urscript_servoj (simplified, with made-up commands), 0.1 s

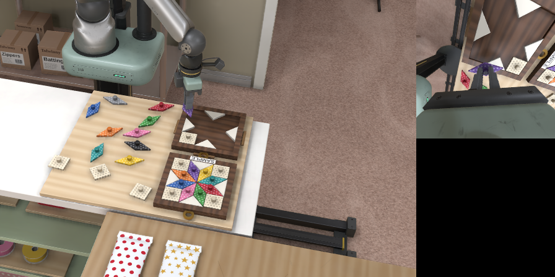R joints -28 30 33 108 -21 49 -43, 326 391 93, 0 -1 -100, 91 42 0, 13. Torso joints 524. Camera 1719 621 1265, -73 -8 -68, -17 98 7
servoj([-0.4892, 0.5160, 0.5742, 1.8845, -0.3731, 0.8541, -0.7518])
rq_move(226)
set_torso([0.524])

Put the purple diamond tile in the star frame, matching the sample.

servoj([-0.5723, 0.5857, 0.5570, 1.7858, -0.3905, 0.8806, -0.6778])
rq_move(255)
